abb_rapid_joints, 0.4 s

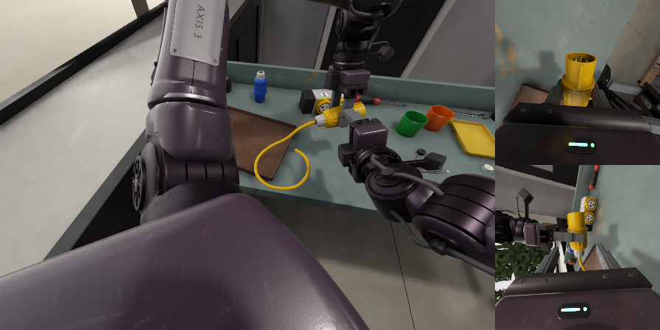R joints 117 -4 -116 103 -4 -32 -157, 436 305 186, 44 85 -29, 10 -37 -92, 72. L joints -29 132 19 89 -68 54 98, 477 377 155, -7 -30 -95, -30 -90 30, 50. Torso joints 649. Camera 86 72 504, 25 57 -78, 92 -40 0
T_ROB_R: MoveAbsJ [117.1,-4.0,-115.8,102.7,-3.5,-31.6,-157.0], vmax, fine, tool0;
T_ROB_R: g_MoveTo 72.2;
T_ROB_L: MoveAbsJ [-29.0,132.3,19.2,88.8,-68.1,53.7,98.0], vmax, fine, tool0;
T_ROB_L: g_MoveTo 50.1;
Set_torso [649.3];

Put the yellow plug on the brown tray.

T_ROB_R: MoveAbsJ [118.6,-1.4,-115.4,106.4,-4.2,-32.2,-156.5], vmax, fine, tool0;
T_ROB_L: MoveAbsJ [-18.3,130.4,4.3,93.3,-70.7,48.9,93.8], vmax, fine, tool0;
T_ROB_L: g_MoveTo 40.3;
